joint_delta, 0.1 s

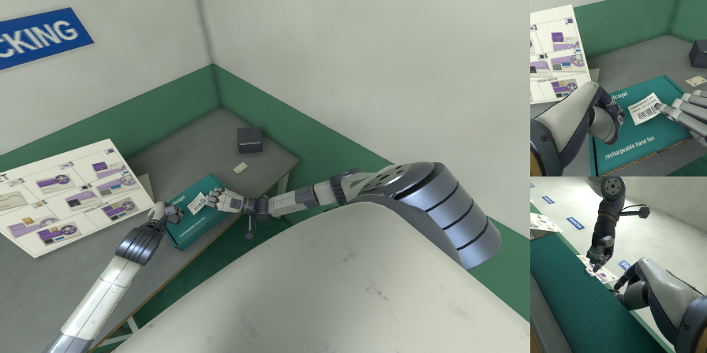R joints 21 35 -75 79 -137 -54 151, 486 -47 892, 81 53 -26, -2 46 89, 0, tips 16 38 124, 16 56 125, 7 44 67, -10 42 59, -22 40 54. L joints 22 34 -56 111 7 -56 82, 493 44 900, 10 -46 -88, -99 -12 -5, 0, tips 21 -44 80, 17 -47 124, 6 -44 74, -10 -40 66, -23 -39 60. Torso joints 818. Base. Camera 107 -42 1517, 45 -33 -83, -60 -80 0

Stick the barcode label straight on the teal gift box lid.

Rt500500500i500500500m500500500r500500499l500500500 L499498499498498500500500t500500500i500499501m500500500r500500501l500500501 B500500500
